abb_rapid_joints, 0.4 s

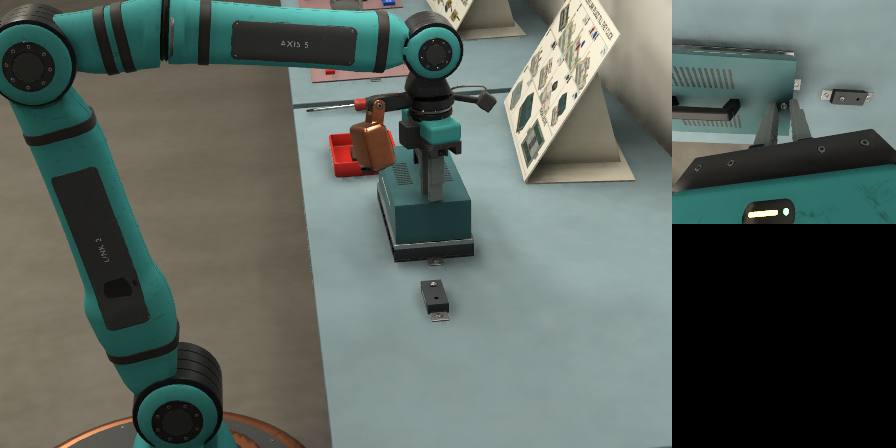R joints 19 -17 115 0 82 166, 457 -134 112, -1 0 -100, -7 -100 0, 17. Base. Camera -269 -1447 782, 36 83 -43, 91 -42 -5
MoveAbsJ [18.7,-17.0,115.4,-0.1,81.9,165.6], vmax, fine, tool0;
g_MoveTo 17.3;
Set_base [0.0,0.0,0.0];

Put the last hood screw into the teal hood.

MoveAbsJ [21.6,-17.4,114.0,-0.2,83.6,140.4], vmax, fine, tool0;
